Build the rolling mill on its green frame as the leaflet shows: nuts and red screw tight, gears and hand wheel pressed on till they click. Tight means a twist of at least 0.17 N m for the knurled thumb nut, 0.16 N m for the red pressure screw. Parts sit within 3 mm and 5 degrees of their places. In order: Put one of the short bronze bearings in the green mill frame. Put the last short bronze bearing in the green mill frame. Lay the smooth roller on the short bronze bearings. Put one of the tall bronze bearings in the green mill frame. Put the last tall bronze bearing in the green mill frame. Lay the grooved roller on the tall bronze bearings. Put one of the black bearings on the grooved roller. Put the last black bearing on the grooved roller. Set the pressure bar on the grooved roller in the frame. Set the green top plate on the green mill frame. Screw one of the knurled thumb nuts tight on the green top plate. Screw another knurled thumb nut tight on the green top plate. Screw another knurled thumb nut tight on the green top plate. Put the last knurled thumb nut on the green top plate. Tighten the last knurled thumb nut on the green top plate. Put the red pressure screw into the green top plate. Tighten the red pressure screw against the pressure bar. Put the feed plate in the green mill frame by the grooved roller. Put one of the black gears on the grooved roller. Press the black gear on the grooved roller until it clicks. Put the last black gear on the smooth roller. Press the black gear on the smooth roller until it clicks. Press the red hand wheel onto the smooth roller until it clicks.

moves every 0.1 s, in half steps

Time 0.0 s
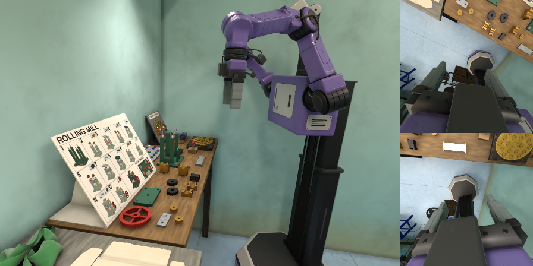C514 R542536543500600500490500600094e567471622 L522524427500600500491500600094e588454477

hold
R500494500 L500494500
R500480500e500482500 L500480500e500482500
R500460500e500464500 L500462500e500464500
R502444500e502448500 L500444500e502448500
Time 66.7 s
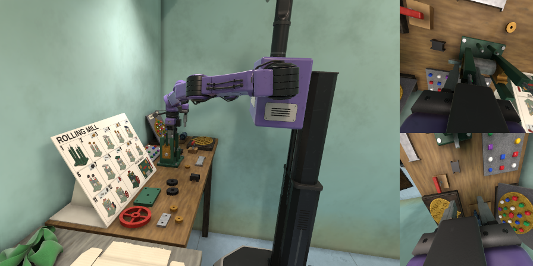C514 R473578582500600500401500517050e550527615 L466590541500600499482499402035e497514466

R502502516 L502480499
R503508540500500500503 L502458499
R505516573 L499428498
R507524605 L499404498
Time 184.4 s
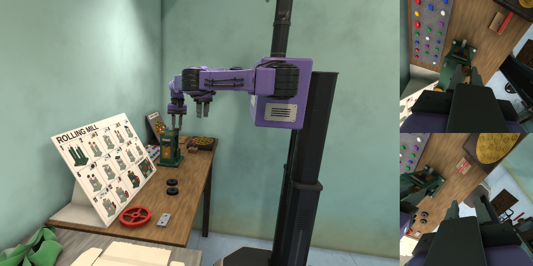C514 R505558557500600500575500567040e557501622 L472573540499600499600501504022e493508459

hold
L500500500500504500500
L500500500500514500500
L500500500500524500500e499512498
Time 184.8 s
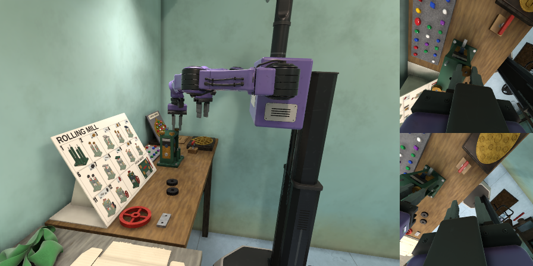C514 R505558557500600500575500567040e557501622 L472573540499600499600501507022e493507459

L500500500500528500500
hold
L499500498500516500500
hold
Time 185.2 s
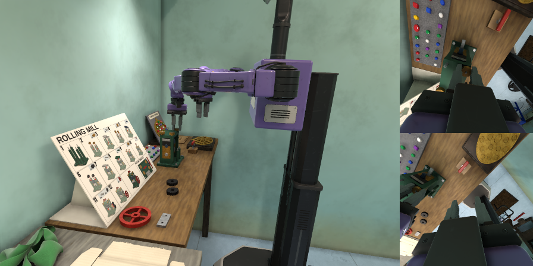C514 R505558557500600500575500567040e557502622 L472573540499600499600501495022e493509459

hold
hold
hold
L499500498500498500511
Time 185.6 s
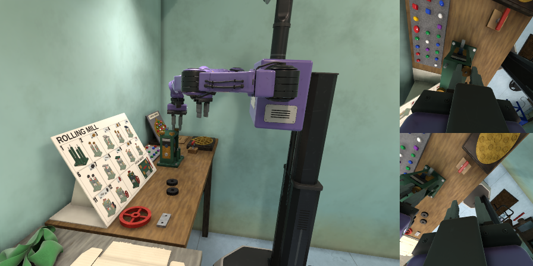C514 R505558557500600500575501567040e557501622 L472573540499600500600501494023e493509459

L499496498500494500500
L500482500500492500500
L501468493
L503462464
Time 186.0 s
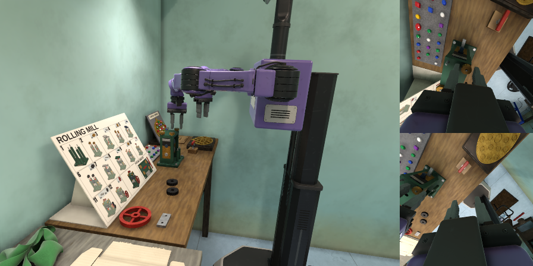C514 R504558557500600500575500567040e557502622 L472570539499600500600501497033e493507459

L502466428e474480420
L501478394502500499503
L499490373501500497504
L500498364e483492360
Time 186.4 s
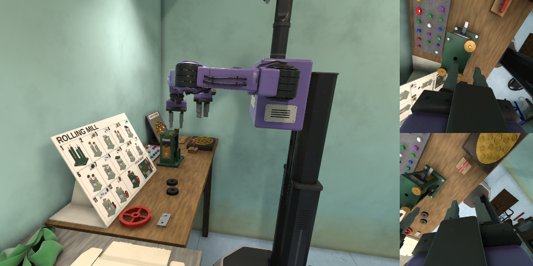C514 R504558557500600499575501567040e557501622 L472567527499600501600501497037e488504444

L503502361e493494363
L505508362e503502361
L508514363e512506364
L510526363e520514372
